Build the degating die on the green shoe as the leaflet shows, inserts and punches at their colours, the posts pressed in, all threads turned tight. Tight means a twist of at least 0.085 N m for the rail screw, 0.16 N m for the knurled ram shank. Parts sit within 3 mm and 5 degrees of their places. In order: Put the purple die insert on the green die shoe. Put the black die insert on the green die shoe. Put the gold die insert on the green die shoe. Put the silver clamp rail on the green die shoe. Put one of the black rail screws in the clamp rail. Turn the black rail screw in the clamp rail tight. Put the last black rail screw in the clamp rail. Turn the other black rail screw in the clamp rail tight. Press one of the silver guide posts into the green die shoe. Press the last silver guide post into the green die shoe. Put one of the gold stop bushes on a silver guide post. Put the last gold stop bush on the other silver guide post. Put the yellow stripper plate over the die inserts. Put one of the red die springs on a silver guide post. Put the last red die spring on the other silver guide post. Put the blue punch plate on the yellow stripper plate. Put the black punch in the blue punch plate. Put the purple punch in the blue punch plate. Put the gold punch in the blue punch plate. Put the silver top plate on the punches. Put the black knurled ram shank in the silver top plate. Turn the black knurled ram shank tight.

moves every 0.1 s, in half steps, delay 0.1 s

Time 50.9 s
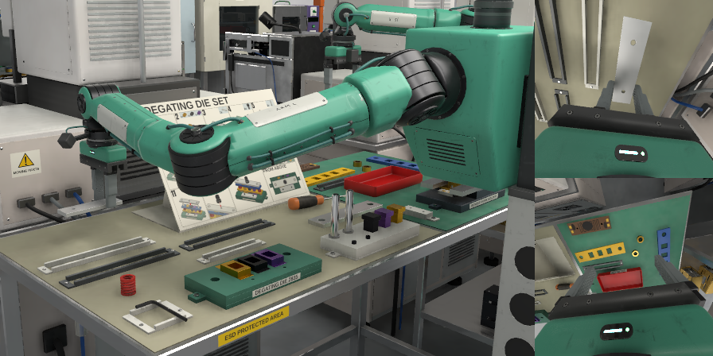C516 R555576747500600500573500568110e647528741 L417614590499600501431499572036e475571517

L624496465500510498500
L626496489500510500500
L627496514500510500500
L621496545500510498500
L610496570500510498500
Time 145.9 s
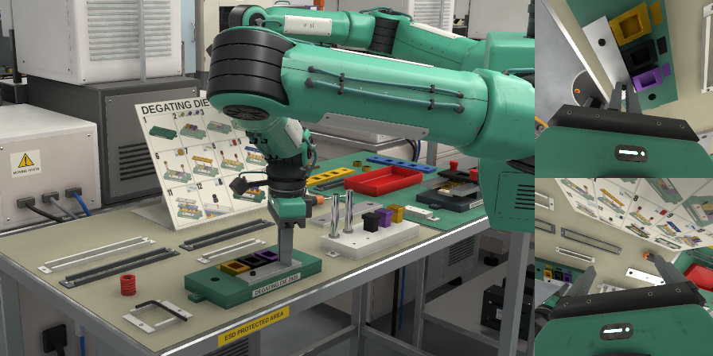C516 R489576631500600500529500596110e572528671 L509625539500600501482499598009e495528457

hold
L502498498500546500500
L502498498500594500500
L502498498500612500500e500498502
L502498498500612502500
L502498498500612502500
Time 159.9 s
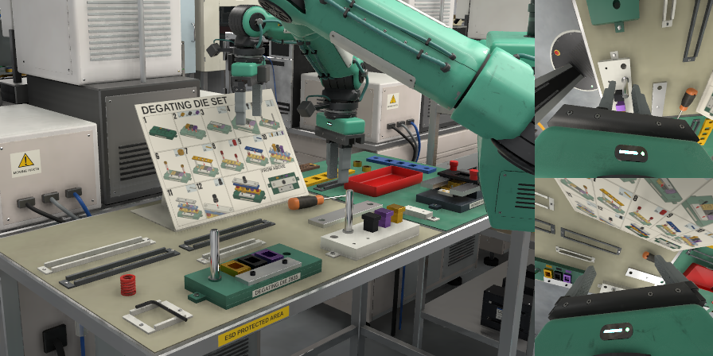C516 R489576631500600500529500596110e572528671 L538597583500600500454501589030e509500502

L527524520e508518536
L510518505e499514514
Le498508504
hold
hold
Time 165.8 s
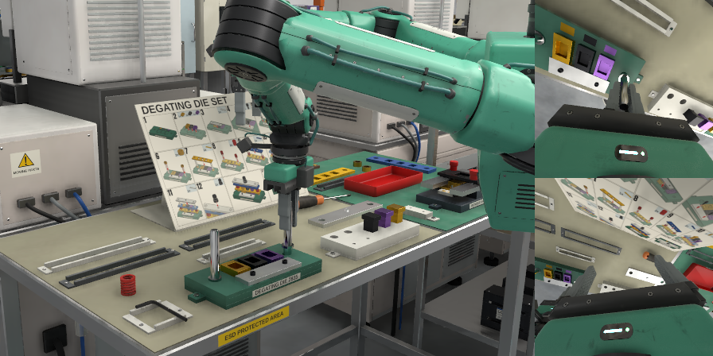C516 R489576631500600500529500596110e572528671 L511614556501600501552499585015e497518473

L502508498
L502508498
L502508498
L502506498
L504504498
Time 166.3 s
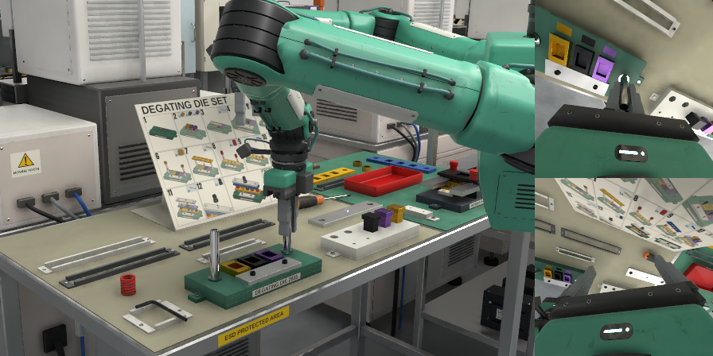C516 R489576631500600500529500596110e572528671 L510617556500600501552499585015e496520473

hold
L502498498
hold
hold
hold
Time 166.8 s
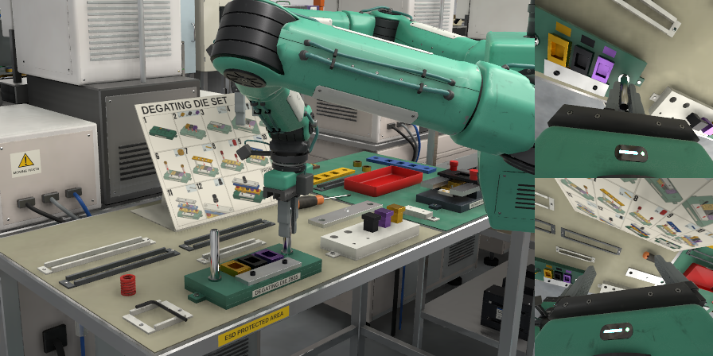C516 R489576631500600500529500596110e572528671 L510617556500600501552499585015e496520473

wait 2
L502500498
L504506498
L504512498
L502518498
L502522498
L502526496
L504526498
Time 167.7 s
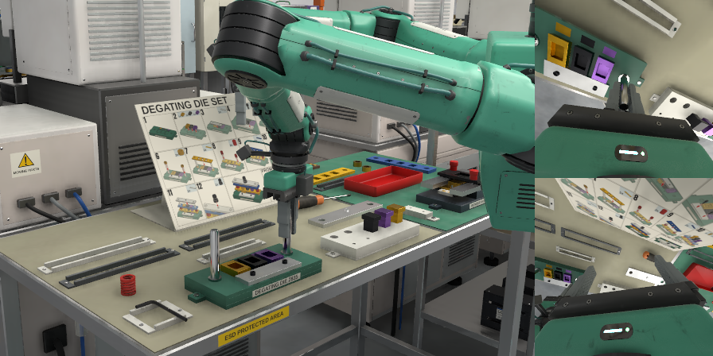C516 R489576631500600500529500596110e572528671 L510617556500600501552499585015e496521474

hold
hold
R511504513500504500460 L504514496
R524512531500508500460 L504504496500500498510
R541520552500512500460 L504502496500500500509
R556524567500516500460 L504498496500500500500
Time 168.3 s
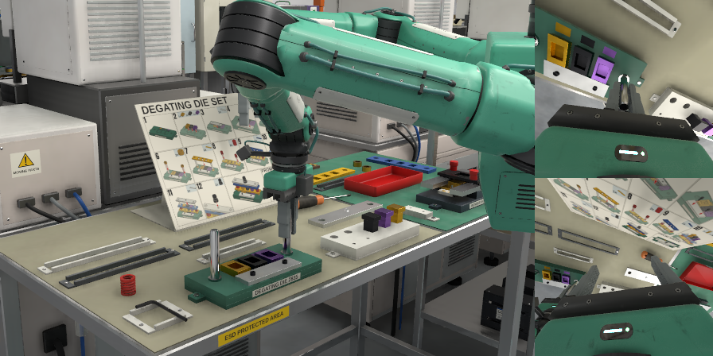C516 R491578634500600500531500595087e575529674 L510618556500600501552499585019e496521474

R567530578500520500472 L504476498
R569534582500520500500 L502458498
R569536584500520500500e582518535 L500442498
R567534584502522500500 L500434498
R567532584502522500500 L498428492
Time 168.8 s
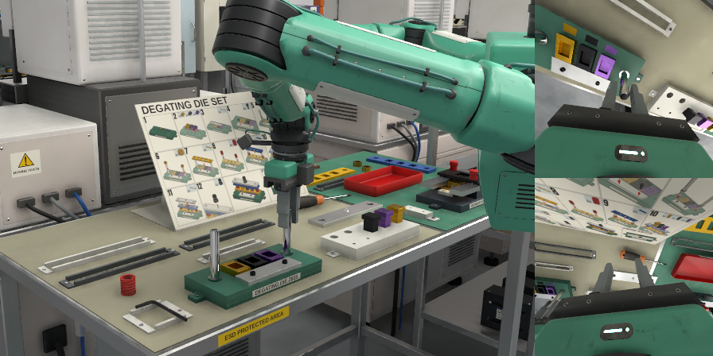C516 R508587655500600499547501588042e596535685 L511610556500600501552499585025e497517471

R569534584500520500500 L491428485e512466471
R569534584500520500500 L476438465500496500500e513470455
R569536584500522500500 L459450442500492498500e512482435
R567534584500522498500 L443468421500490498500e511498417
R567534584502520498500 L434484408500490500500e513508411
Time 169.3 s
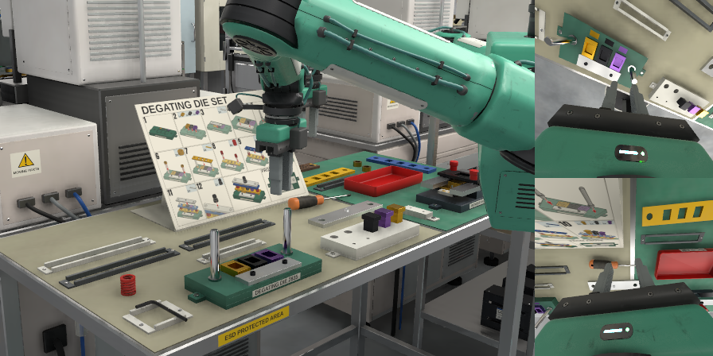C516 R527597679500600499564501577042e619541690 L505593549500600501550499587025e500509460

R567536584502520500500 L430496402500490500500e517514411
R567534584500522500500 L430498402498490500500e519516417
R569534586500522500500 L430500400498488500500e519520423
R569534586502522500500 L430500400498488502500e522520427
R567534584502520500500 L430500400498488500500e524518432
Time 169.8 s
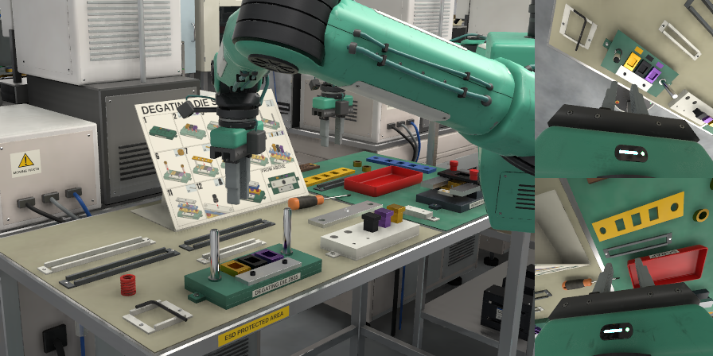C516 R546607702500600499578500562042e637545690 L486591524501600501541499591025e505512435

R567534584500520500500 L430500402500488500500e523520443
R567534584500520500500 L428500402500488500500e523520447
R567534584502522500500 L430500402498490500500e521518455
R565534580502520500500 L428498400498490502500e520516461
R556528571502518502500 L430498400500488502500e516516467
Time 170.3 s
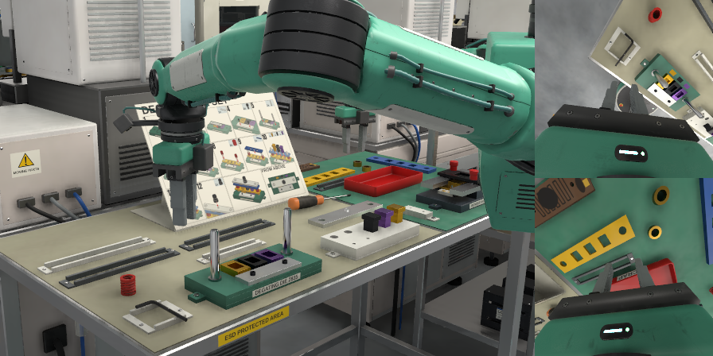C516 R565617726500600499589500546042e648547688 L466592498501600500531499595025e512517419

R543520552502514500500 L430500400500488500500e513514475
R528512532500508500500 L430500402498490500500
R511504513 L434500408498490500500
L441500417500490502500
R502496498502500500500 L456500436500492502500
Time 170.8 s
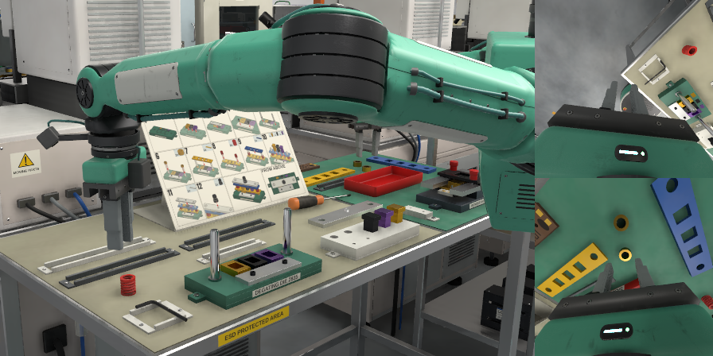C516 R575622738500600499593500536042e650547688 L446591472501600500521500598025e515522411

L474498459
L489498481498498500500
L498498494
hold
hold
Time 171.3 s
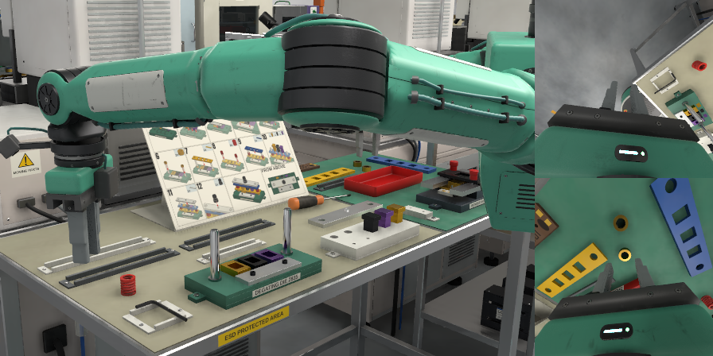C516 R575622738500600500593500536042e650547688 L439592462501600500517500599025e515524411

hold
hold
R500498496 L502500500
hold
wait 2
R502510502
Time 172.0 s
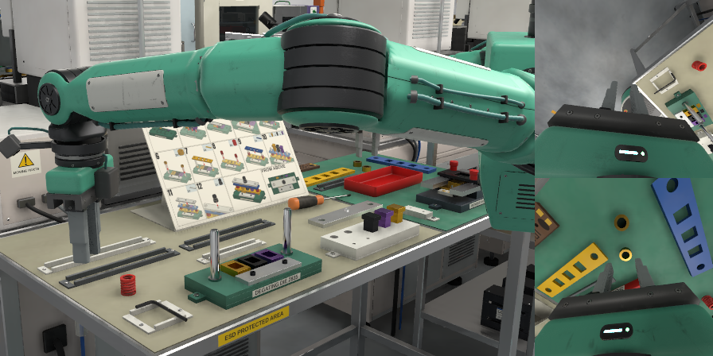C516 R574622738500600500593500536042e650547688 L439592463501600500517500599025e515523411

R504526504
R504536504
R504538504
R504528502
R502516500
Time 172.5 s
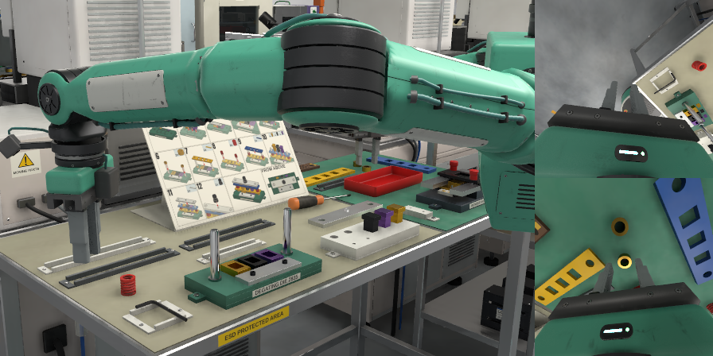C516 R575630739500600500593500536042e648548688 L439592463501600500517500599025e515523411

R500506498
hold
hold
hold
R502496500500500500460
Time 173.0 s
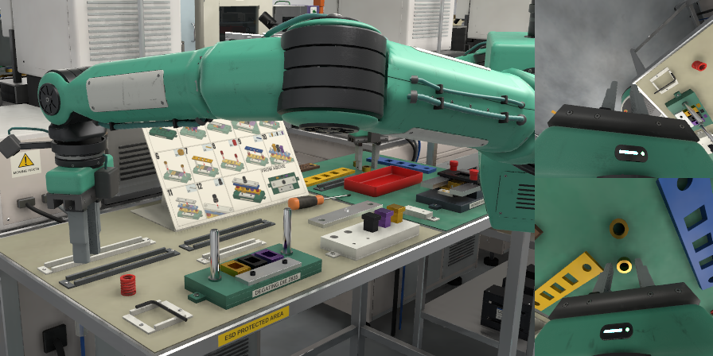C516 R575632739500600500593500536042e647548688 L439592463501600500517500599025e515523411

hold
hold
hold
R502488498
R502468498
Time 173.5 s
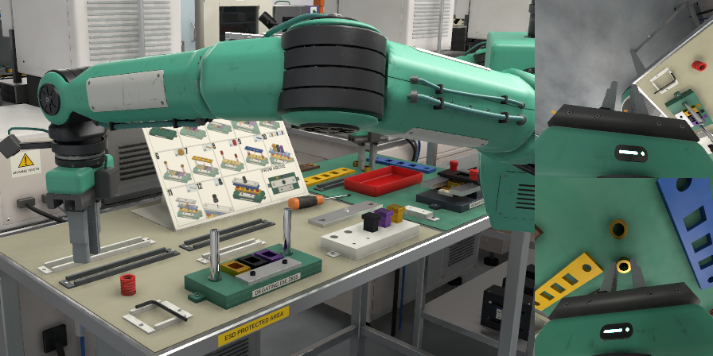C516 R575632740500600500593500536024e647548688 L439592463501600500517500599025e515523411

R502446496
R500430496
R498422492
R497420486
R493418476500498500500
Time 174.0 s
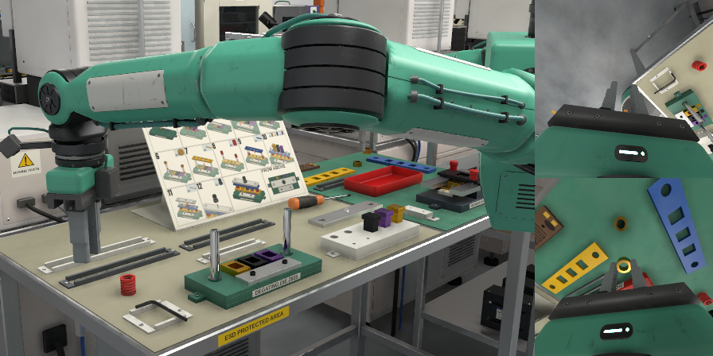C516 R575616739500600500593500536024e651547688 L439592463501600500517500599025e515523411

R488416465500496500500
R479424447500494498500
R470436428500492498500
R462456408500490500500
R458476394500490500500
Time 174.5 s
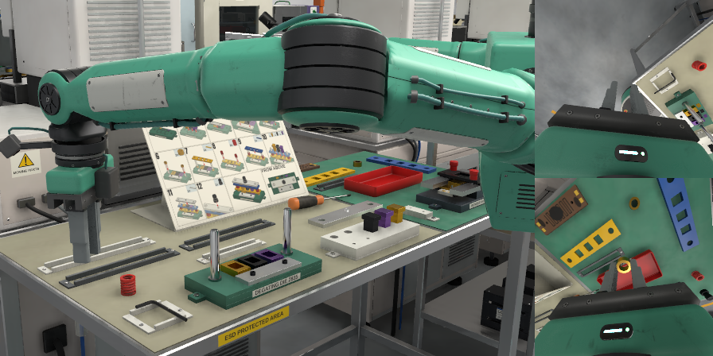C516 R568597725500600501591499541024e653546687 L439592463501600500517500599025e515523411

R453490389500488500500
R451496385498488500500
R451498383498488500500
R451500383498488500500
R453500385498488500500e448488509 Le496502504
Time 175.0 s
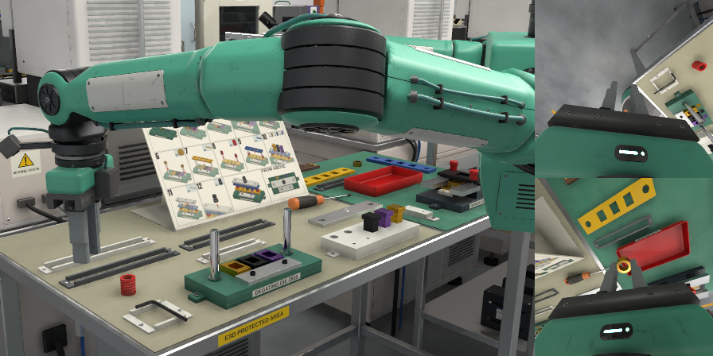C516 R555595695501600501586499551024e648546688 L439592463501600500517500599025e515523411

R451500385500488500500e438484508
R451496385500488500500e430486508
R453500383498488500500e424488505
R453500385498488500500e416484501
R451498385500488500500
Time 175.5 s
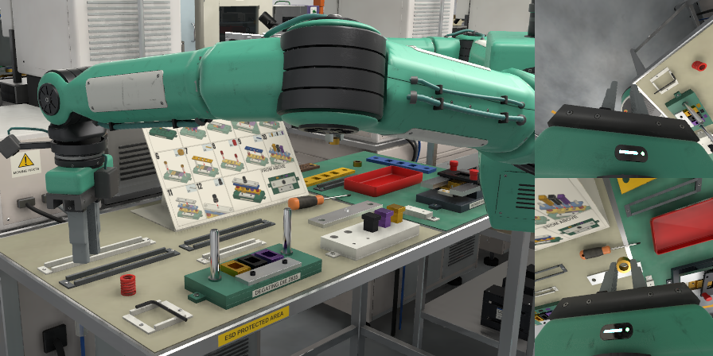C516 R541595664501600500580499560024e631542690 L439592463501600500517500599025e515523411

R451498385500488500500
R453500385498488500500
R453500385498488502500e395486478
R453498385500488502500e390484470
R453498387500488500500e385486461
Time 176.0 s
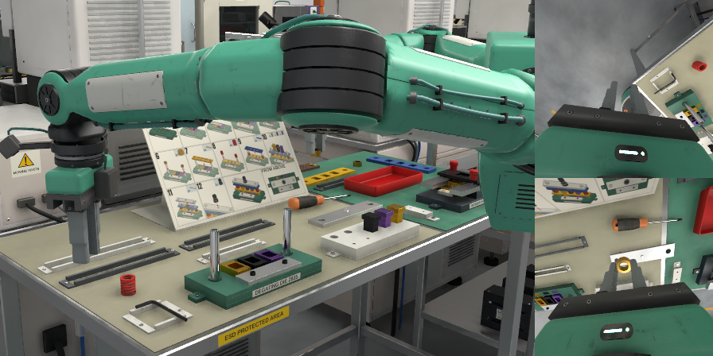C516 R526596632500600501573499569024e604539687 L439592463501600500517500599025e515524411

R451498387498488500500e387490453
R451498385498488500500e389492445 Le498492506
R453498387500488502500e392496438
R453498387500488502500e396496430
R453498387498488500500e399496420
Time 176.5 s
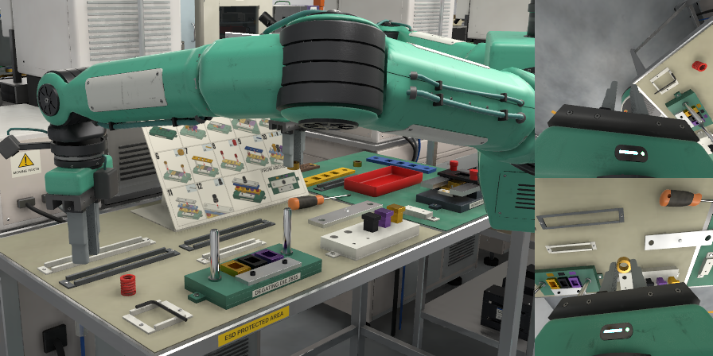C516 R512595602501600501565499576024e574535674 L439592462501600500517500599025e515522411

R453498387498488500500e405498413
R453498387500488502500e413500411
R453500387500488502500e418502405 L504496502
R453500387498488502500e426504400
R453498387498488502500e434504398
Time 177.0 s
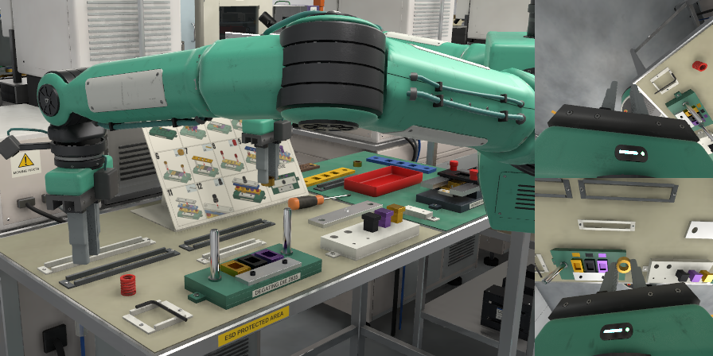C516 R498596570501600501556499583024e549534651 L439592462501600500517500599025e516522411

R453498387498488500500
R453498389498488500500
R451498389500488502500
R454498395500488502500
R460498404498488502500
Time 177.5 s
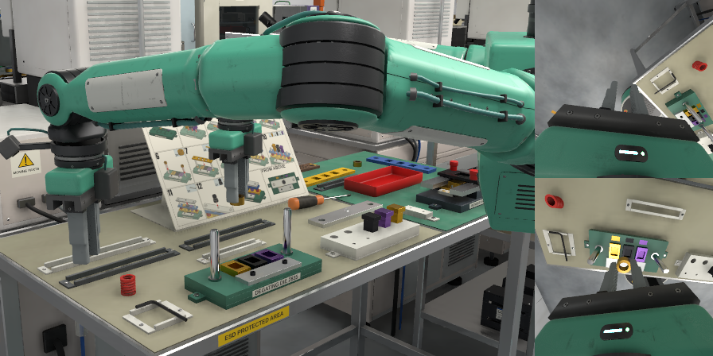C516 R484596539501600501546499589024e533536621 L439592462501600500517500599025e516522411

R470500428498492502500
R482504459500496502500
R493508484
R498508496498498500500
R500506502
